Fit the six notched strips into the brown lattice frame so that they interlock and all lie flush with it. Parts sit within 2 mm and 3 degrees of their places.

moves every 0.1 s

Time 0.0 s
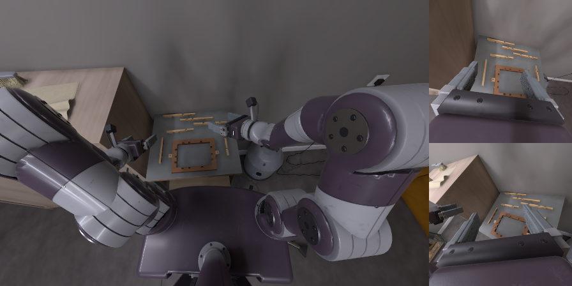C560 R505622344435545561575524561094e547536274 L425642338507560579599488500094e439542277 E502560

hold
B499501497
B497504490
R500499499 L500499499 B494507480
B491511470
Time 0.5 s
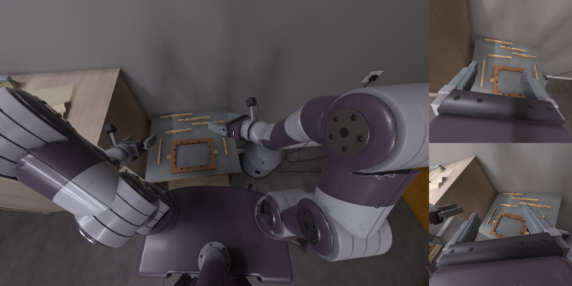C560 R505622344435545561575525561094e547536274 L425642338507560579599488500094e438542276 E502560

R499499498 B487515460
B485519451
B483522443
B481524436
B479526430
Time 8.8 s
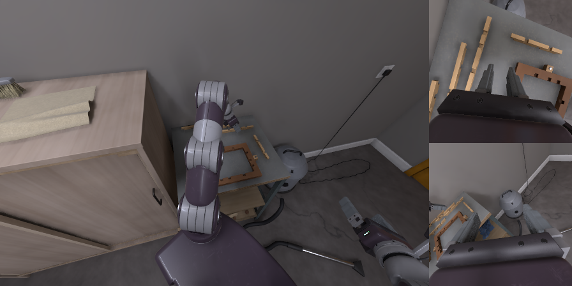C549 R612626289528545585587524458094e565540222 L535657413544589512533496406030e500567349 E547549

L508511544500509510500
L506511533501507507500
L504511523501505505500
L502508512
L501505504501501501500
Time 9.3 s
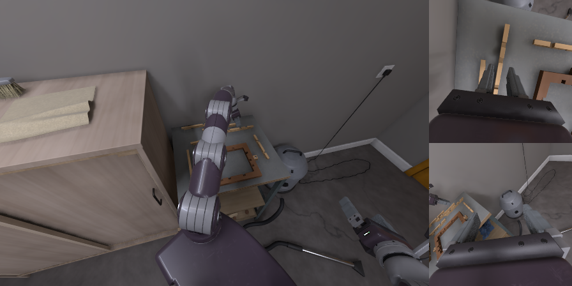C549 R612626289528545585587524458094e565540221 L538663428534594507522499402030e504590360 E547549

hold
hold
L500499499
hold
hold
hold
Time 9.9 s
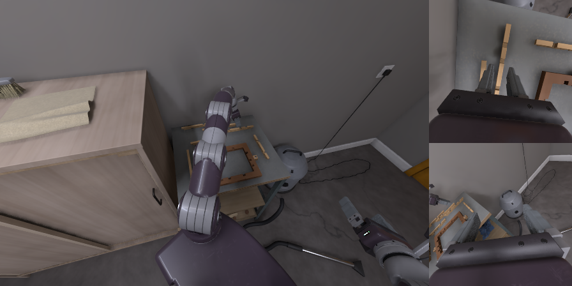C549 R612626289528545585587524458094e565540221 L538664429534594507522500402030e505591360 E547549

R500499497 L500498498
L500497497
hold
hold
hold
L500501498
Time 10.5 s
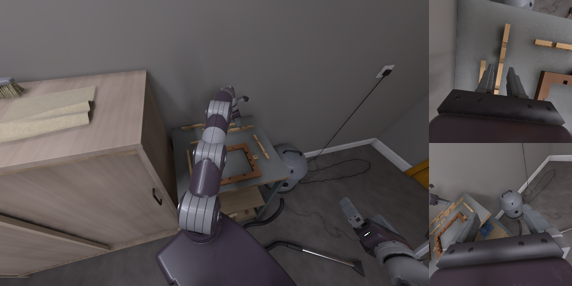C549 R612626289528545585587524458094e565540221 L538664429534594507522500402030e505590360 E547549

L501503497
L501507497
L501511497
L501514497
L500513498
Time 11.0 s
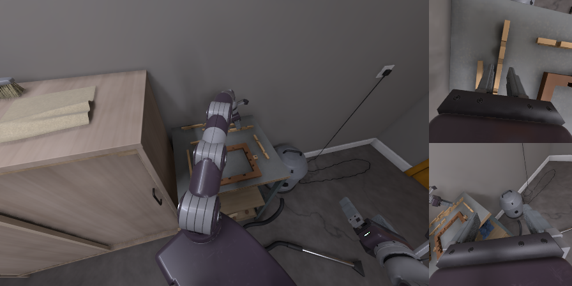C549 R612626289528545585587524458094e565540221 L538669428534594507522500402030e505592360 E547549

L500512498
L500511498
L500509499
L500506499
L500502499
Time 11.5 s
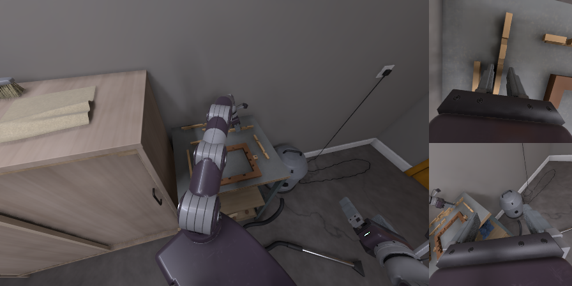C549 R612626289528545585587524458094e565540221 L538675428534594507522500402030e505595361 E547549

hold
hold
L500499499500500500470
hold
hold
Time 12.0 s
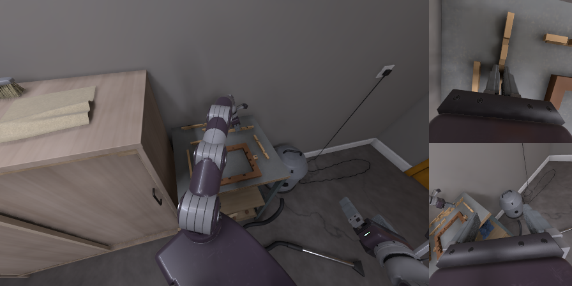C549 R612626289528545585587524458094e565540221 L538675428534594507522500402011e505595361 E547549

hold
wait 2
L500494499
L499489499
L499484498500499500500
L500480497500497500500
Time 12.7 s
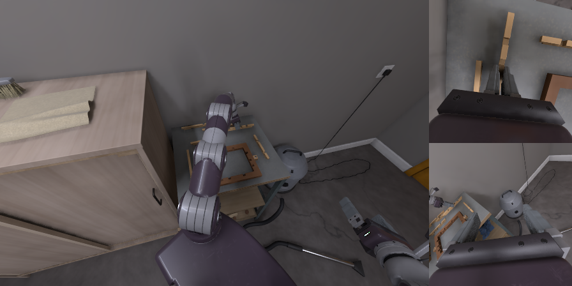C549 R612626289528545585587524458094e565540221 L538671428534594508523500403011e505593360 E547549

L499477493500491499500
L498475488501484496500
L498476484504477492500
L498477481506472489500
L497479481508470487500
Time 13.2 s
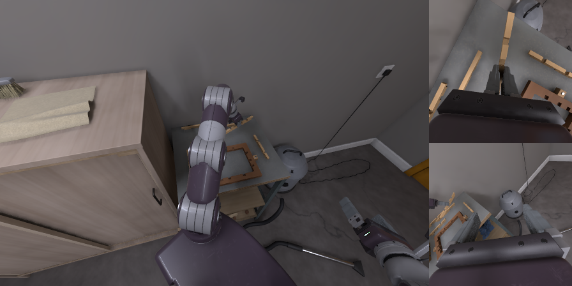C549 R612626289528545585587524458094e565540221 L538659421540587528558500419011e503571351 E547549

L496481482510471487500
L494485484510474490500
L493489486508476494500
L494490487507478496500
L493490484506475497500
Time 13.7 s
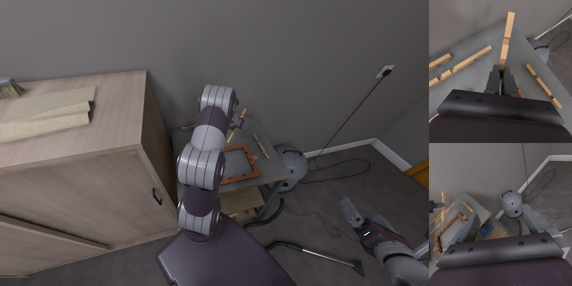C549 R612626289528545585587524458094e565540221 L534652414531574559589500454011e502561333 E547549

L491490477504468499500
Re501500500 L489492472500464500500e505516452
L488493470497462500500e509504472
L489496471494462500500e514495488
L490498472492462500500e516493498
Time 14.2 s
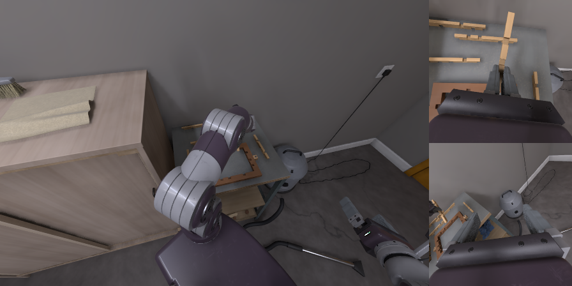C549 R612626289528545585587524458094e565540222 L528649400489577563598499518011e506566314 E547549

Re502499502 L490501470491462498500e516494505
Re500500500 L491502469491462497500e516493509
L492504469491463495500
L493507469492463494500
L494509469493463493500
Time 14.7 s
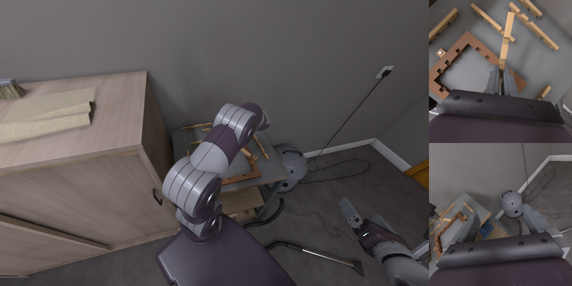C549 R612627289528545585587524458094e566541222 L524653383463587532565500576011e512564317 E547549

L494511469494462492500
L494513469496462492500
L495515469497462493500
L496516471498464494500
L496519474500467495500
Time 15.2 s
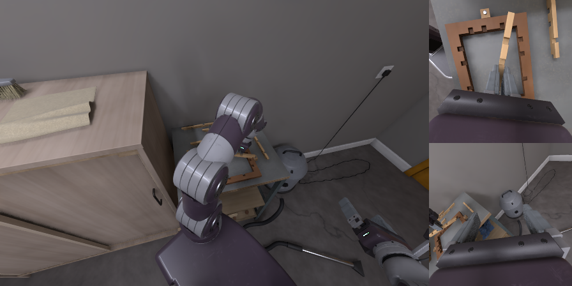C549 R612627289528545585587524458094e565541222 L521661367464593500503501600011e514561322 E547549

L497520479501473497500
L497519484500480499500
L498516490500487499500
L499511495
L499505498500498500500
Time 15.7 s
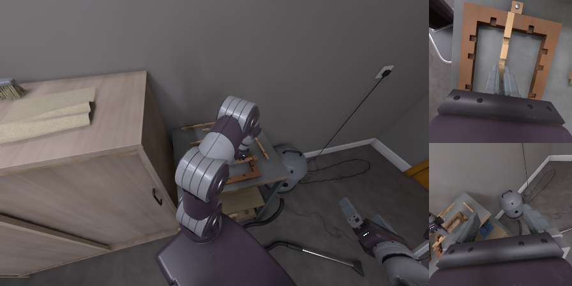C549 R612627289528545585587524458094e565541222 L520669361467594491477501597011e514565325 E547549

L500501499
hold
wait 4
L499500500
hold
L499499500
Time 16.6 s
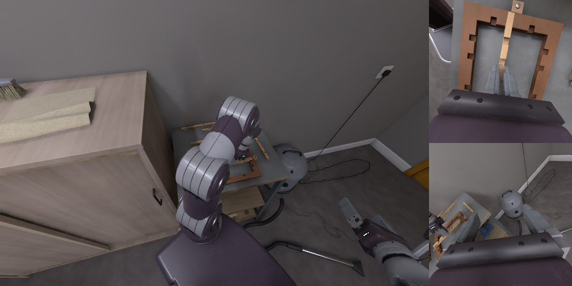C549 R612627289528545585587524458094e565541222 L520670361467594491477501597011e515565326 E547549

hold
hold
L499501501501500499500
L499504502502500499500
Re499500500 L499507501e503501505
L500509500e504503506
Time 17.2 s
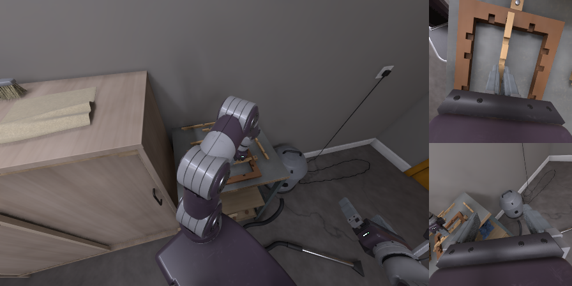C549 R612627289528545585587524458094e565541222 L520672362468594492476500597011e515566327 E547549

L500508500e503504505
L500506500e502504503
L500505500e502504502
L499505499e502504502
L499505499e500503502
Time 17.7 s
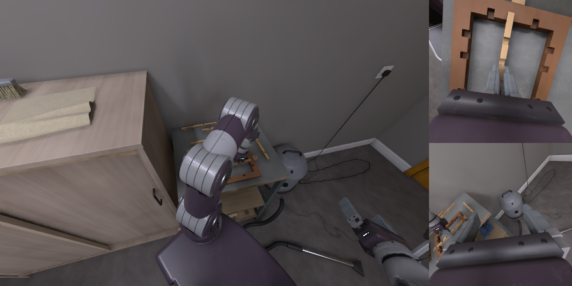C549 R612627289528545585587524458094e565541222 L520676362468594493476499597011e516568329 E547549

L500504499e501502502
L500502500
hold
hold
L499500499500500500519
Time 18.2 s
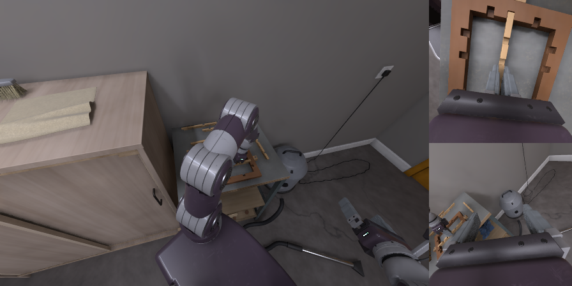C549 R612627289528545585587524458094e565541222 L520677362468594493476500597012e516568329 E547549

L499499499
hold
L500497500
L500495499
L500492499
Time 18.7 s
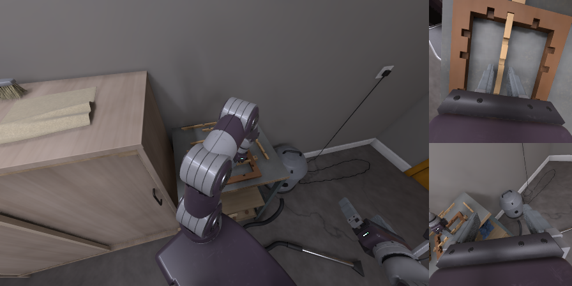C549 R612627289528545585587524458094e565541222 L520676362468594493476500597030e516568329 E547549

L500487500
L502483501500502501500
Re499500500 L507482506500509502500e506490498
L514484512500516503500
L523487518500523501500
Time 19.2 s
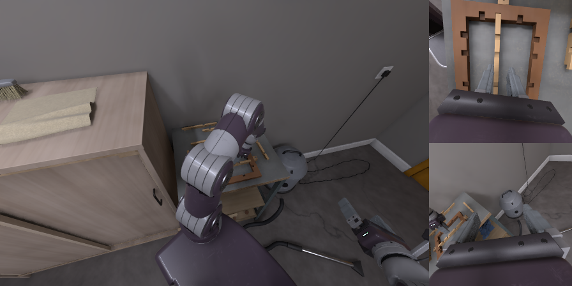C549 R612628289528545585587524458094e565542222 L525668366464593498493499600030e518564327 E547549

L531490523500530498500
L535491526500534496500
L536493527500535497500
L535494527502534503500
L532494527506533509500
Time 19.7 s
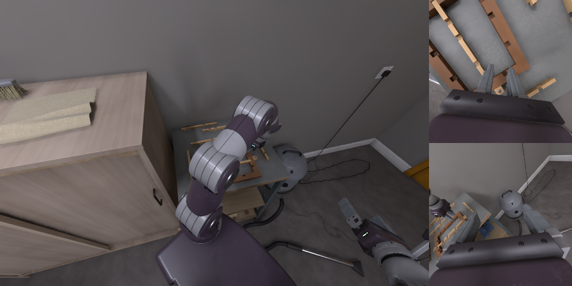C549 R612628289528545585587524458094e565542222 L543664380469593520552499585030e525566327 E547549

L529495527511530513500
L527495525515528516500
L526495525519527516500
L527496524521526514500
Re500500500 L526499522520524511500e517517495
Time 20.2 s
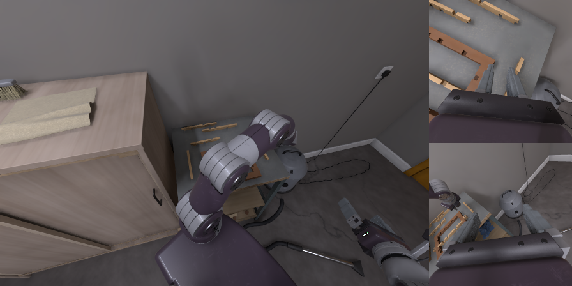C549 R612628289528545585587524458094e565542222 L558662393466571561587499549030e537575325 E547549

L525502520517522508500
L521506515512518505500
L515508510508514502500
L508507505505508500500
L502505502503504500500
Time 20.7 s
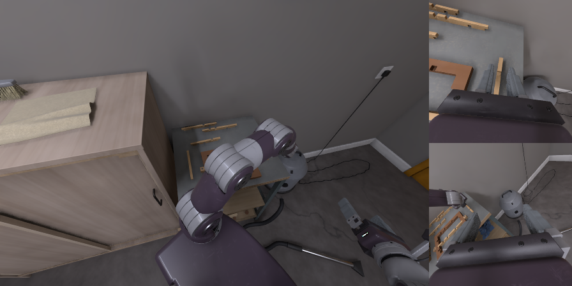C549 R612628289528545585587524458094e565542222 L566666399478558579596499527030e541582324 E547549

L500502500
hold
hold
Re493505497 L499504499
L499508499499500499500
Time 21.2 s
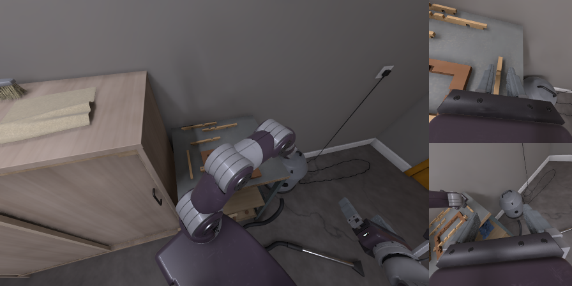C549 R612626289528545585587524458094e564541221 L566666399479557579597499526030e541582324 E547549

L499511500
L499512500
L499514499500501500500
L500513499
L500510499
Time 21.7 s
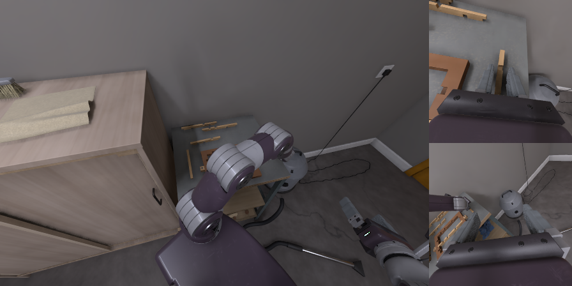C549 R612626289528545585587524458094e563541221 L566673399480558579597499525030e542587325 E547549

L500506500500500500500
L499503500
hold
hold
hold
L500499499500500500470
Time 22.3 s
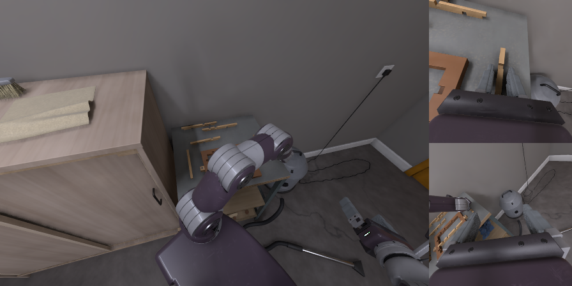C549 R612626289528545585587524458094e563541221 L566674399480558579597499525030e542589326 E547549

hold
hold
hold
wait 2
L499495499
L499490499
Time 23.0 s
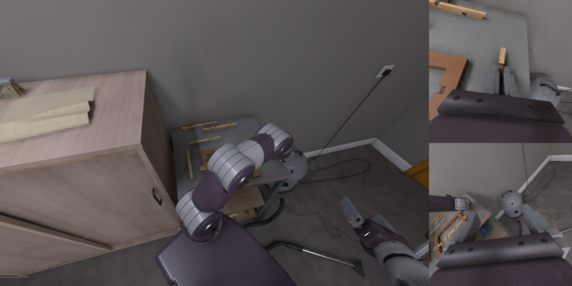C549 R612626289528545585587524458094e563541221 L566673399480558579597499525011e542588325 E547549

L498485499
L495482497
L488481492
L480483486
L469487478500500500500
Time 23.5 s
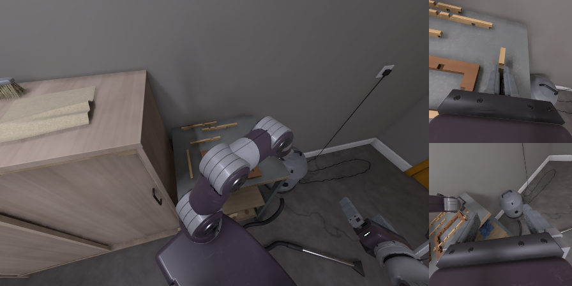C549 R612626289528545585587524458094e563541221 L560665395481558579597499524011e538579322 E547549

L461490472
L456493468500500501500
L455497467500500501500
L458503470
L463508474
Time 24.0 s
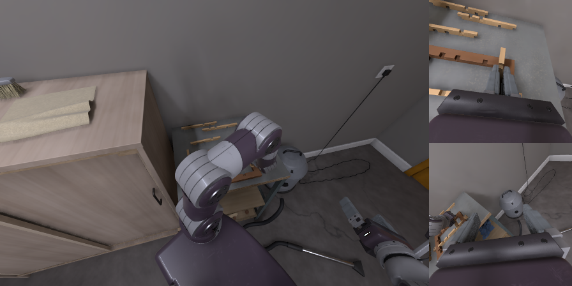C549 R612626289528545585587524458094e564542221 L539663379482558580597499523011e526569314 E547549

L471511480
L480512486500500500500
L489510492
L495506496
hold
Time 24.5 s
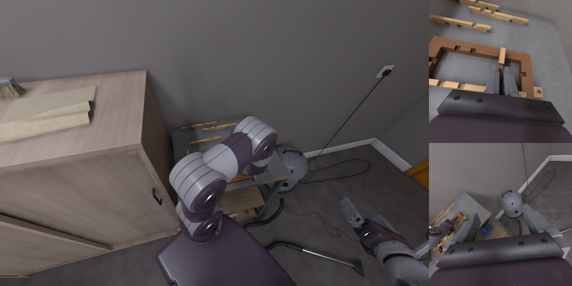C549 R612626289528545585587524458094e563542221 L531668374482558580597499523011e523570312 E547549

hold
hold
L500502500499500500500
L499505500
L499506500
L500507500
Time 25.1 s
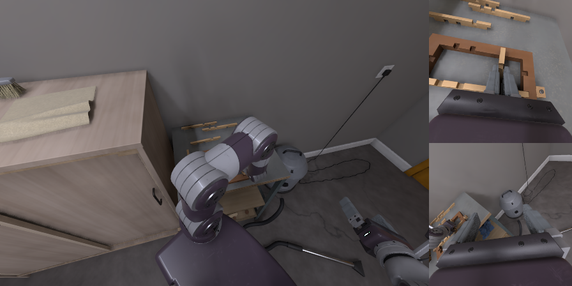C549 R612626289528545585587524458094e563542221 L531671374481558579597499524011e524572313 E547549

L500507500
L500506499
L499506499
L500505499
L500505499
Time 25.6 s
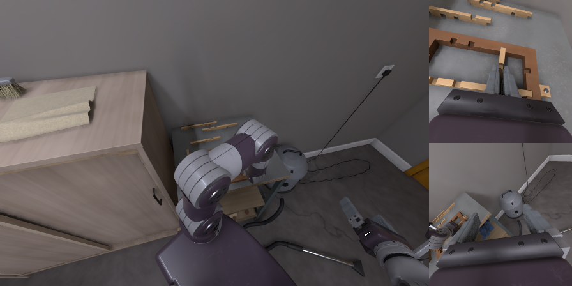C549 R612626289528545585587524458094e563542221 L531674374481558579597499524011e525575314 E547549

L499504499
L499503499
hold
hold
L499502499500500500519
hold
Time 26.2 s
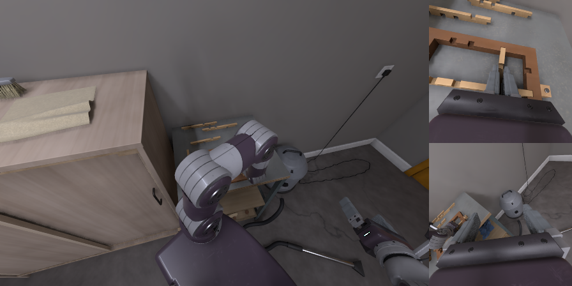C549 R612626289528545585587524458094e563542221 L531675374481558579597499524017e526576315 E547549

L500500500
L500498499
L499496499
L499493500
L499487501500501500500
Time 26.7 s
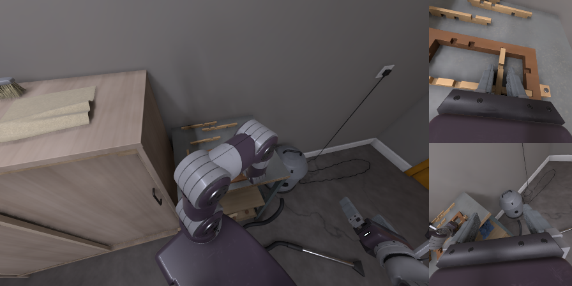C549 R612626289528545585587524458094e563541221 L531674374481558579597499523030e525575314 E547549

L499483503499503500500
L497483510497507499500
L495486517494511499500
L493490521488516499500
L491493523483519499500
